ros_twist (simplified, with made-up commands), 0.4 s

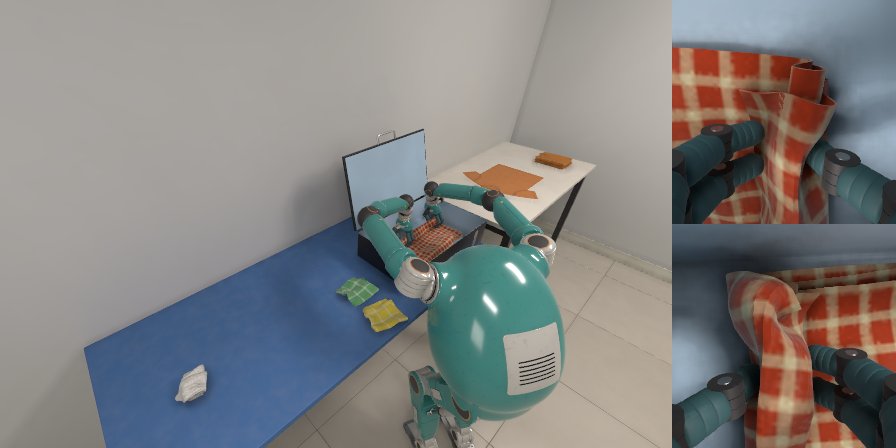R 681 -205 34, 6 -24 -97, -91 -42 4, 24, tips 0 -21 145, 12 20 146, -12 20 147. L 574 19 30, -2 -5 -100, 91 42 -4, 24, tips 0 21 146, 12 -20 147, -12 -20 147. Base. Camera -578 661 1011, 80 -21 -56, -26 -97 -1

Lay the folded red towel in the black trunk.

right_twist: {linear: {x: 0.060, y: 0.028, z: -0.002}, angular: {x: 0.11, y: -0.22, z: 0.06}}
right_gripper: {position: 0.025}
right_thumb: {thumb_x: 0.000, thumb_y: 0.000, thumb_z: 0.000}
right_index: {index_x: 0.000, index_y: 0.000, index_z: 0.000}
right_middle: {middle_x: 0.000, middle_y: 0.000, middle_z: 0.000}
left_twist: {linear: {x: 0.058, y: 0.027, z: -0.002}, angular: {x: 0.11, y: -0.22, z: 0.00}}
left_gripper: {position: 0.024}
left_thumb: {thumb_x: 0.000, thumb_y: 0.000, thumb_z: 0.000}
left_index: {index_x: 0.000, index_y: 0.000, index_z: 0.000}
left_middle: {middle_x: 0.000, middle_y: 0.000, middle_z: 0.000}
cmd_vel: {linear: {x: 0.000, y: 0.000}, angular: {z: 0.000}}
